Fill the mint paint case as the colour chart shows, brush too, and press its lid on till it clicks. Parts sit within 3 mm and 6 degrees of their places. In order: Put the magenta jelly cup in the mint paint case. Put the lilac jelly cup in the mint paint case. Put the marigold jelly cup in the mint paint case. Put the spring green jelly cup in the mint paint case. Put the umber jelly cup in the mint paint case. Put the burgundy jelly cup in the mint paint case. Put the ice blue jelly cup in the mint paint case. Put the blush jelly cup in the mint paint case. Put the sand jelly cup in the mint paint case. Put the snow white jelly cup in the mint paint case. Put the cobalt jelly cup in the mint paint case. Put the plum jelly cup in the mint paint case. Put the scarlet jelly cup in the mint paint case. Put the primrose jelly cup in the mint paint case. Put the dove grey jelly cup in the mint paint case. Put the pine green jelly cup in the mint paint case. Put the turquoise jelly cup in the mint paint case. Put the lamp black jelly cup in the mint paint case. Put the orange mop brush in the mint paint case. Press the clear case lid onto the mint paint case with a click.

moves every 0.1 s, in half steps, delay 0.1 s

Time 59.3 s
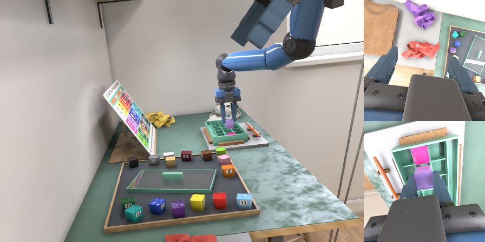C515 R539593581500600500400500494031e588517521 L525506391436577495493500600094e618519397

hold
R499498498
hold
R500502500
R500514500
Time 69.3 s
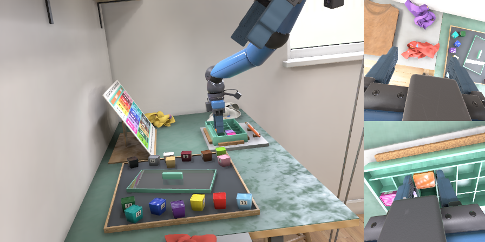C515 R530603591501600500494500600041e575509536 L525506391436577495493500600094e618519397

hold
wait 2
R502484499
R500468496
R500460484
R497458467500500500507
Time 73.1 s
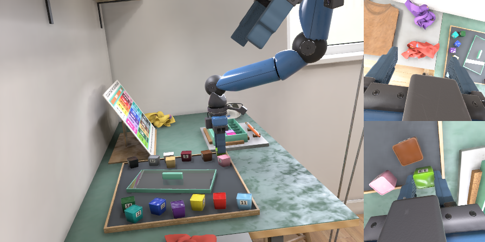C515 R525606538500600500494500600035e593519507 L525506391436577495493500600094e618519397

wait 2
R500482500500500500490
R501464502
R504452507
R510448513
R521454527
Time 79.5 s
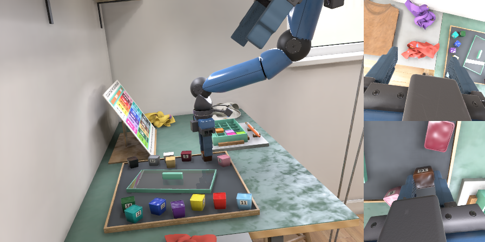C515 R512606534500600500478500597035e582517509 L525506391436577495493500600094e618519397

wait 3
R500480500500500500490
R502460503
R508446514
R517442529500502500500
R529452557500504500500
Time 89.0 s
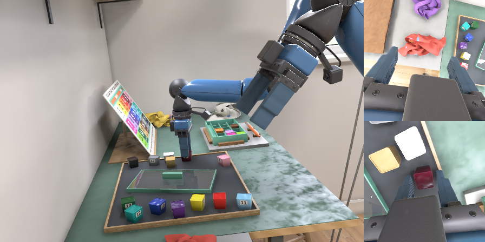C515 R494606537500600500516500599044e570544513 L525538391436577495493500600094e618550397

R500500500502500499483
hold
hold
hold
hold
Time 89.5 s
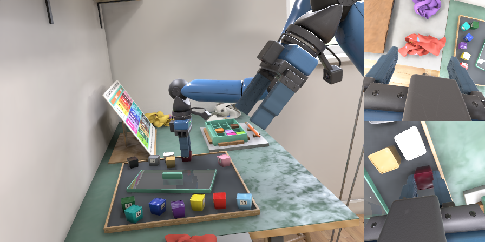C515 R494606537500600500516500599032e570544513 L525538391436577495493500600094e618550397

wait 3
R502482499500500500490
R503464501
R506450510500504500500
R511444523500508500500
R519452540500518500500
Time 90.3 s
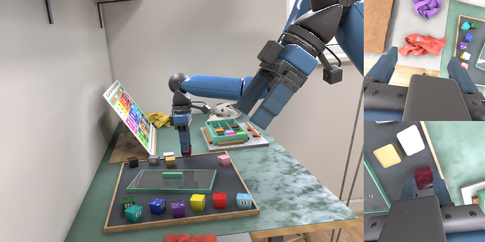C515 R495597539500600500518500598032e571544513 L525538391436577495493500600094e618550397

R525466555500528500500
R529480562500534500500
R529488562500534500500
R528494560500534500500
R528498560500536500500
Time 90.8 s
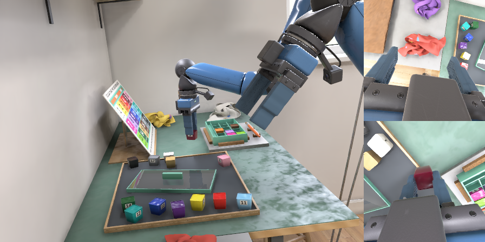C515 R502590555500600500545500589031e572544519 L525538391436577495493500600094e618550397

R529500562500536500500
R529498562502536499500
R531498561502534499500
R530500559500534500500
R528500560500536500500
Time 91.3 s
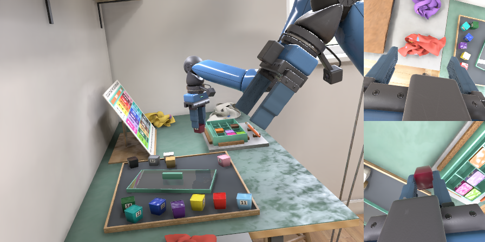C515 R510590572500600500572500569031e574543525 L525538391436577495493500600094e618550397

R529498562500536500500
R529498562500534500500
R528500560502534499500
R528498560502536499500
R529498562501536502500
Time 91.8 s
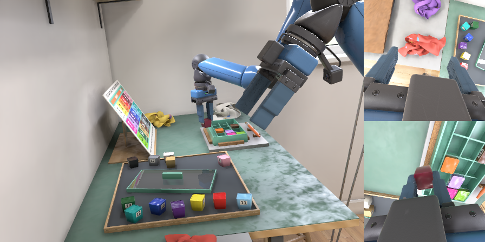C515 R518590589500600500591500540031e574540533 L525538391436577495493500600094e618550397

R529498562501534502500
R531500561500534500500
R530502563500530500500
R529506562500522500500
R521512543502514499500
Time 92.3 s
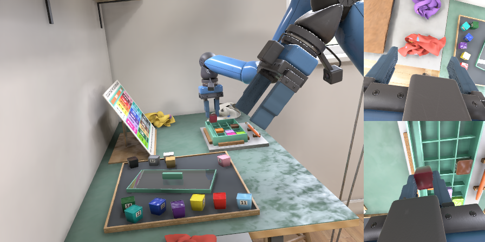C515 R526591606500600500599500510031e574536543 L525538391436577495493500600094e618550397

R510518522
R504512507
R501502502
hold
hold
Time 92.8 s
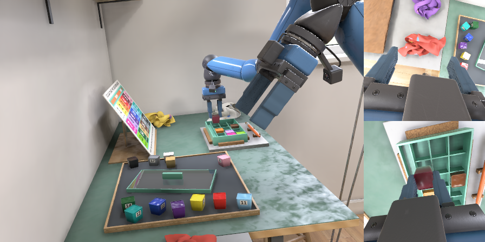C515 R528594611500600500600500506031e574535545 L525538391436577495493500600094e618550397

R500512500498500501500
R500524500497500499500
R501528502
R500528500
R500524500
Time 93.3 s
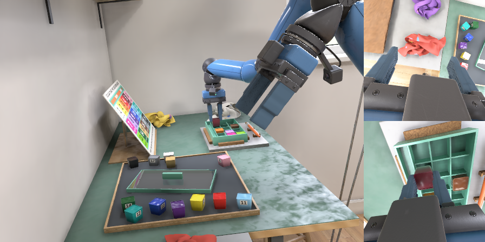C515 R528599611501600499600500506031e573534546 L525538391436577495493500600094e618550397

R500516500500500500510
R500508500500500500507
hold
hold
hold
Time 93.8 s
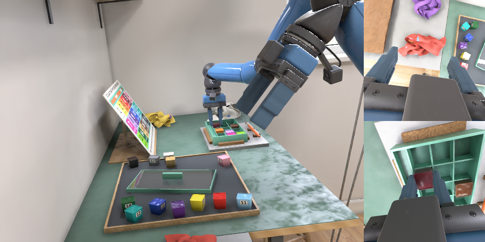C515 R528602611501600499600500506039e573534546 L525538391436577495493500600094e618550397

hold
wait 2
R501482497
R502462492
R500454465
R499456436500502500509
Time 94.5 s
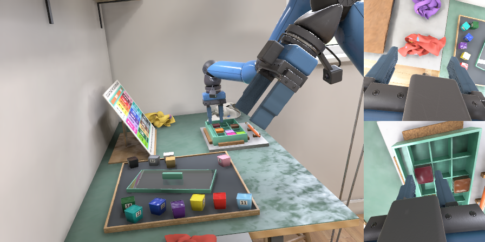C515 R529597610500600499600500506038e575536543 L525538391436577495493500600094e618550397

R499472410500504500500
R500486396500506500500
R501496391498506501500
R501500391498506501500
R500502389499508498500
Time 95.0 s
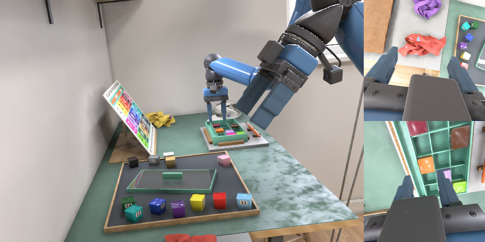C515 R528591583499600500600501502047e583546523 L525538391436577495493500600094e618550397

R500502389499508498500
R500502389498508501500
R500502389498508501500
R500502389497506499500
R500500389497506499500
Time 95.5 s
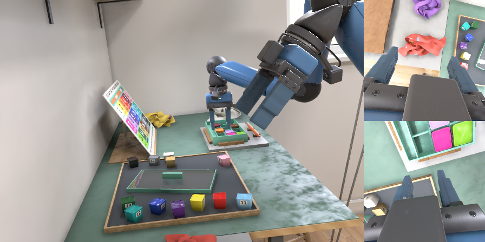C515 R529591553500600500600500494047e594551508 L525538391436577495493500600094e618550397

R500500389500508500500
R500502389500508500500
R500502389498508501500
R500500389498508501500
R501500391498508501500
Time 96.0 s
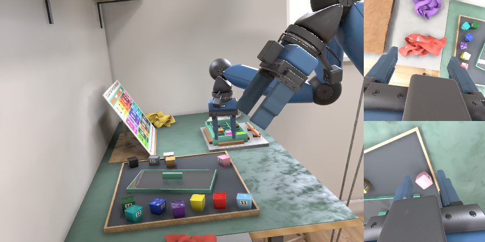C515 R529591522500600501599500487047e605551502 L525538391436577495493500600094e618550397

R498502390497508499500
R498502390497506499500
R500502389498506501500
R500500389498508501500
R500500389497508499500
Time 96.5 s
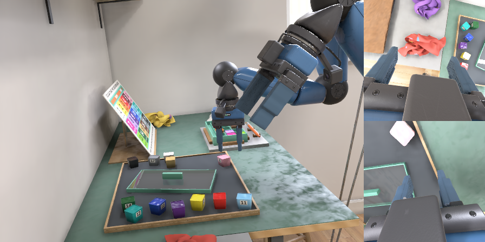C515 R529591492500600501598501481047e606551502 L525538391436577495493500600094e618550397

R498500390497508499500
R497502388498508501500
R499502387498506501500
R498504390499506498500
R498514402
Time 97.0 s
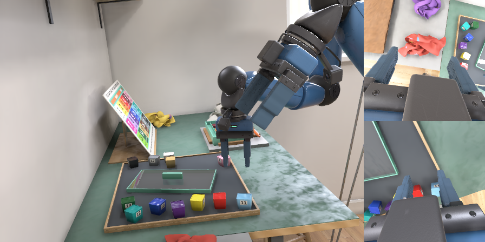C515 R529592462500600501597501474047e596551498 L525538391436577495493500600094e618550397

R500524417498502501500
R501528446
R499528475
R499518491
hold
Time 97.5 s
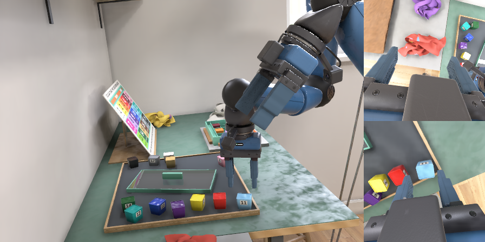C515 R529598446500600501596501473047e593550494 L525538391436577495493500600094e618550397

hold
hold
R501510502
R504520502
R503526501
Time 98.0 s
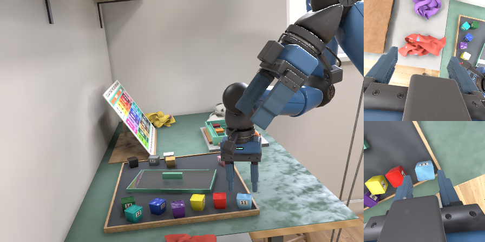C515 R530601446500600500596500473047e593550494 L525538391436577495493500600094e618550397

R502526499
R503522501
R501516502
R500508500
hold
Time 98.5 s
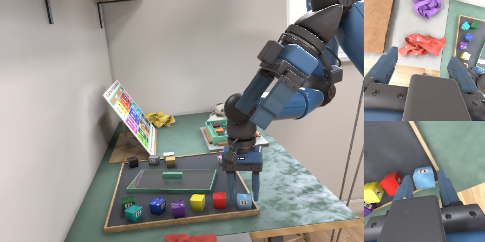C515 R530606446500600500596500473047e594551495 L525538391436577495493500600094e618550397

hold
R500498500499500498484
hold
R500500500500500500500
hold
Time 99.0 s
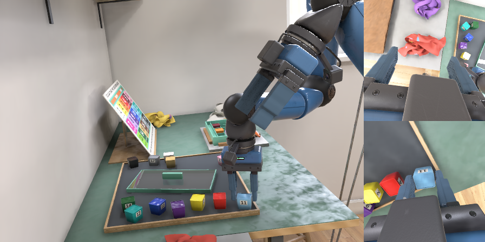C515 R530606446500600500596500473036e593551494 L525538391436577495493500600094e618550397

hold
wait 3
R500482500500500500490
R500460504
R502442520500502500500
R503438540500504500500
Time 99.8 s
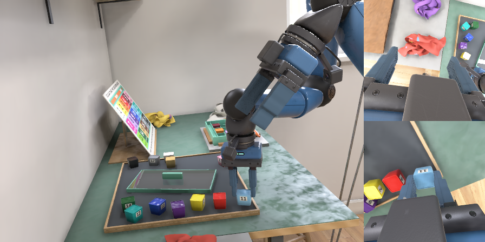C515 R530600447500600500596500472035e594551495 L525538391436577495493500600094e618550397

R504450570500508500500
R505468596502514499500
R506484610502520499500
R506494613502526499500
R507500612502528499500
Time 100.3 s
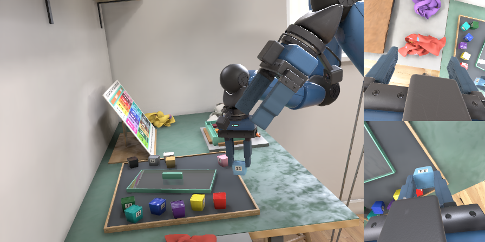C515 R531590470500600499592500460035e603551502 L525538391436577495493500600094e618550397

R507502612503528501500
R506500613503526501500
R505500613503526501500
R507502614502528499500
R507502614502528499500
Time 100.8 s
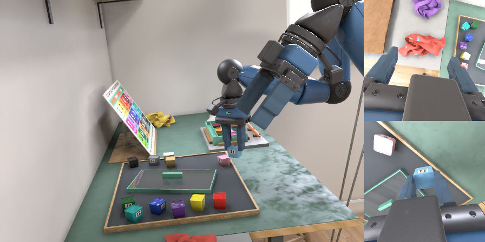C515 R532590501500600499578500438035e610551502 L525538391436577495493500600094e618550397

R505500613503528501500
R505500613503528501500
R505500613502526499500
R507500614502526499500
R505500615502528499500
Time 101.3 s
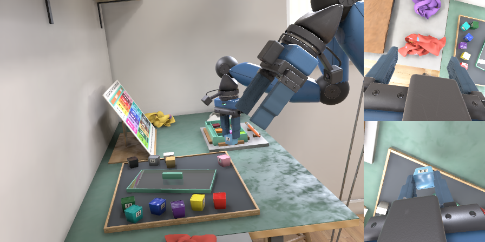C515 R534590532500600499560499420035e604551502 L525538391436577495493500600094e618550397

R504500614502528499500
R505500613502528499500
R507500614503528501500
R507500614503528501500
R507500614502528499500
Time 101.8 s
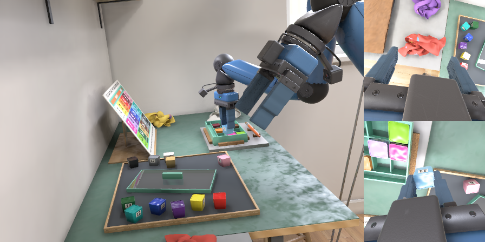C515 R535590563499600499537499407035e592550513 L525538391436577495493500600094e618550397

R507498614502528499500
R505498615502526499500
R507500614502524499500
R506500613503522501500
R505500604503516501500
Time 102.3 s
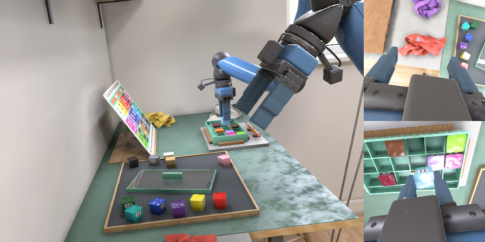C515 R537590594500600499513499401035e582543532 L525538391436577495493500600094e618550397

R504504590502510499500
R504514562
R501518534
R501512513
hold
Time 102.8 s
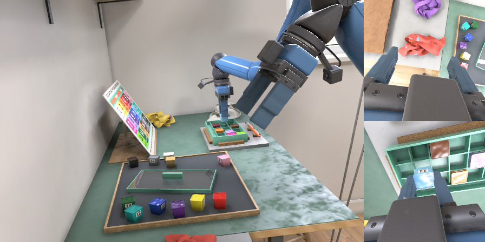C515 R538594611500600500506500400035e579538543 L525538391436577495493500600094e618550397

hold
R500500500500502500500
hold
hold
R500512500501500502500
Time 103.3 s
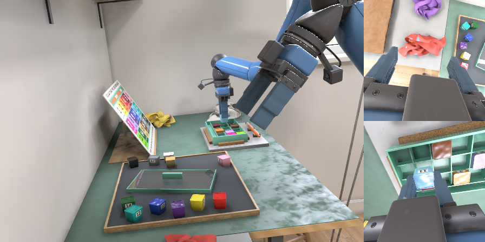C515 R538594612500600500506500400035e579538543 L525538391436577495493500600094e618550397

R500526500
R500534500
R500534500
R500528500
R500520500498500501510
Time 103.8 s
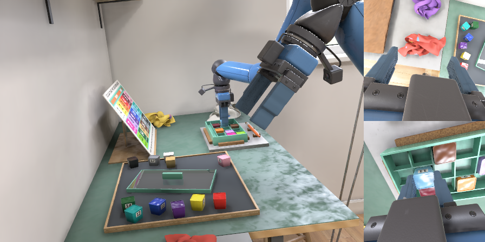C515 R538602612500600500506500400035e579538543 L525538391436577495493500600094e618550397

R500508500498500501506
hold
hold
hold
hold
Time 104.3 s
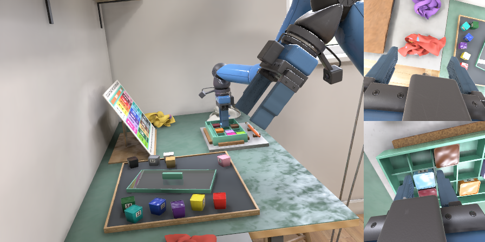C515 R538603612499600499506499400042e579537544 L525538391436577495493500600094e618550397

hold
hold
R500484500
R500466496
R498454476
R494452450500496500507
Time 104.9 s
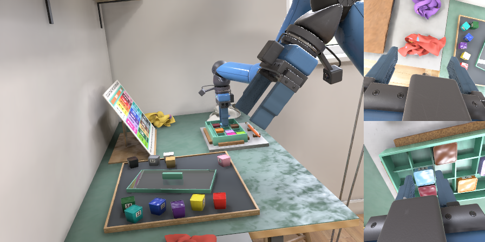C515 R537598611499600500506500400041e580539541 L525538391436577495493500600094e618550397

R489464425500492500500
R486478409500490500500
R487490399499488498500
R486498397499488498500
R485502395500488500500
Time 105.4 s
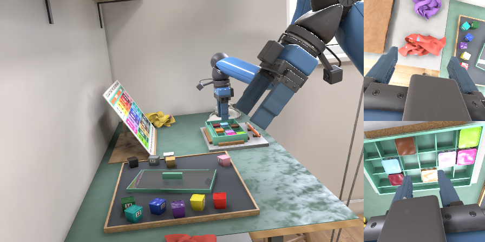C515 R534591588499600500514500401048e585547524 L525538391436577495493500600094e618550397

R486502397498488501500
R487500399497488499500
R486500397499486498500
R484502398500486500500
R484502398498488501500
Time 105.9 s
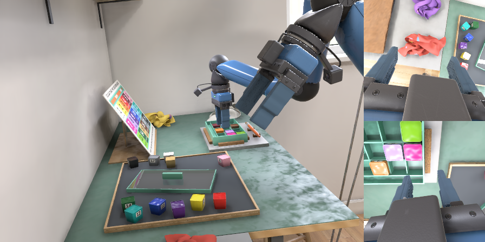C515 R531591560500600501526501403048e593550510 L525538391436577495493500600094e618550397

R486500397497488499500
R487500399497488499500
R485502400498488501500
R485506400500488500500
R488516412500492500500
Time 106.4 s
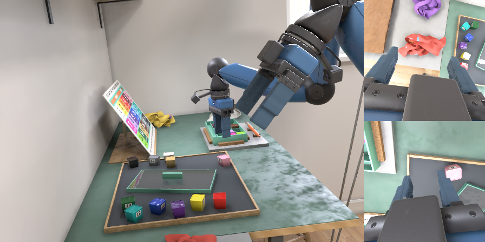C515 R527591532500600501537501407048e600551503 L525538391436577495493500600094e618550397

R489526430498494501500
R493530456
R496528481
R499516494
hold
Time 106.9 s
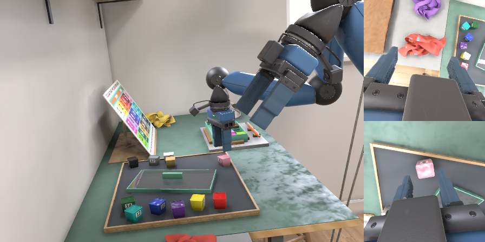C515 R525598518500600501541501409048e603551502 L525538391436577495493500600094e618550397

R500500500
hold
R500502500
R503508501
R504518500
R503526501
